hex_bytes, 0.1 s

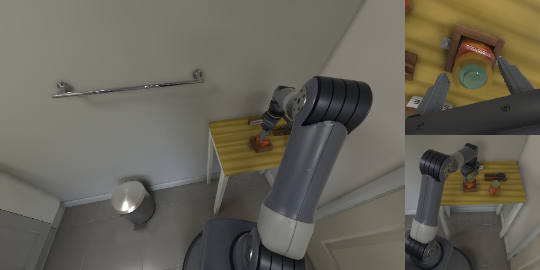R 322 573 510, 0 100 0, -68 0 -73, 73. Base. Camera 675, 0 75 66, 100 0 0

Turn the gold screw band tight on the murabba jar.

800802794800800800571800800800
